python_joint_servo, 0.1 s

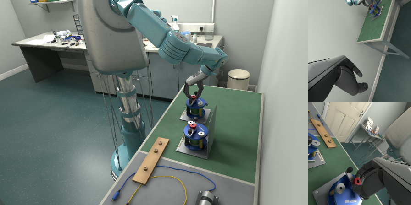R joints 31 59 -56 88 91 -93 -133, 275 -370 120, 1 0 -100, -89 46 -1, 16, tips 15 32 123, 24 62 125, 6 62 124. L joints 44 67 -64 105 73 -35 -39, 459 297 210, 31 14 -94, -42 91 0, 11, tips 16 -28 124, 16 -65 125, 6 -43 74. Torso joints 490. Base. Camera -156 -1148 656, 23 81 -53, 94 -33 -9
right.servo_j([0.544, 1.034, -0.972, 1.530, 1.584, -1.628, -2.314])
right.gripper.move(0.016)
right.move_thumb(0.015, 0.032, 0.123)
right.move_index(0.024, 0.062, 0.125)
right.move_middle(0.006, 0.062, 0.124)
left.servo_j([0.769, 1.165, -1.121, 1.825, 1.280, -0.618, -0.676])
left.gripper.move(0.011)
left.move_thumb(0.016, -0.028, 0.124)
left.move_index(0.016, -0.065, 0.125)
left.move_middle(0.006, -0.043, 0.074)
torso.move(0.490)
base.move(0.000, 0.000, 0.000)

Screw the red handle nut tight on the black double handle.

right.servo_j([0.398, 1.133, -0.856, 1.548, 1.765, -1.386, -2.045])
right.gripper.move(0.001)
right.move_thumb(0.017, 0.046, 0.120)
right.move_index(0.022, 0.055, 0.123)
right.move_middle(0.006, 0.056, 0.123)
left.move_index(0.015, -0.065, 0.125)
